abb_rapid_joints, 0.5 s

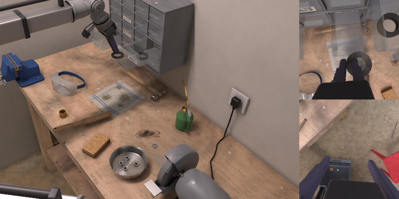R joints 0 150 192 0 -90 0, 793 -168 282, 0 0 -100, 0 -100 0, 80. L joints 46 121 146 1 -69 -2, 576 712 298, 26 25 -93, 70 -71 0, 11. Torso joints 911. Camera 811 -403 995, -5 76 -65, 99 11 5
T_ROB_R: MoveAbsJ [0.0,150.5,192.3,0.0,-90.0,0.0], vmax, fine, tool0;
T_ROB_R: g_MoveTo 80.0;
T_ROB_L: MoveAbsJ [46.1,121.2,146.2,0.7,-68.5,-1.6], vmax, fine, tool0;
T_ROB_L: g_MoveTo 11.3;
Set_torso [910.6];

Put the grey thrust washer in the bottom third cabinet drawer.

T_ROB_L: MoveAbsJ [46.5,158.3,182.9,0.7,-68.1,-1.5], vmax, fine, tool0;
T_ROB_L: g_MoveTo 0.1;
